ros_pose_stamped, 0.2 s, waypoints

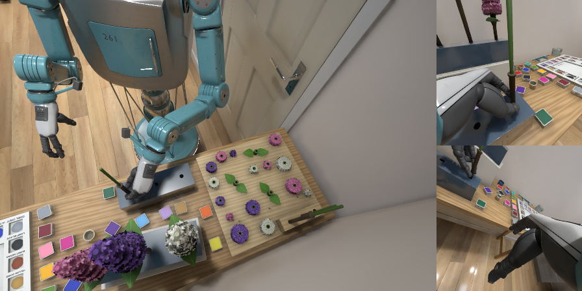R 416 -162 110, 0 0 -100, 100 0 0, 96, tips 15 -12 123, 21 106 124, 4 106 125. L 563 68 96, 20 -59 -78, -97 -25 -5, 6, tips 15 -31 125, 16 -63 126, 7 -43 67. Base. Camera 712 289 761, -45 6 -89, -6 99 10
right_pose: {position: {x: 0.4165, y: -0.1623, z: 0.1104}, orientation: {x: -0.707, y: -0.707, z: 0.000, w: 0.000}}
right_gripper: {position: 0.0960}
right_thumb: {thumb_x: 0.0150, thumb_y: -0.0120, thumb_z: 0.1231}
right_index: {index_x: 0.0212, index_y: 0.1056, index_z: 0.1243}
right_middle: {middle_x: 0.0040, middle_y: 0.1063, middle_z: 0.1253}
left_pose: {position: {x: 0.5629, y: 0.0676, z: 0.0958}, orientation: {x: 0.743, y: -0.584, z: 0.275, w: 0.179}}
left_gripper: {position: 0.0065}
left_thumb: {thumb_x: 0.0154, thumb_y: -0.0313, thumb_z: 0.1246}
left_index: {index_x: 0.0159, index_y: -0.0630, index_z: 0.1257}
left_middle: {middle_x: 0.0066, middle_y: -0.0425, middle_z: 0.0675}
base: {forward: 0.0000, left: 0.0000, turn_left: 0.000}

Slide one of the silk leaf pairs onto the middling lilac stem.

right_pose: {position: {x: 0.4164, y: -0.1621, z: 0.1105}, orientation: {x: -0.707, y: -0.707, z: 0.000, w: 0.000}}
left_pose: {position: {x: 0.5556, y: 0.0900, z: 0.0998}, orientation: {x: 0.743, y: -0.584, z: 0.275, w: 0.179}}
left_gripper: {position: 0.0072}
left_thumb: {thumb_x: 0.0155, thumb_y: -0.0307, thumb_z: 0.1246}
left_index: {index_x: 0.0159, index_y: -0.0628, index_z: 0.1256}
left_middle: {middle_x: 0.0066, middle_y: -0.0429, middle_z: 0.0696}
base: {forward: 0.0001, left: 0.0002, turn_left: 0.000}
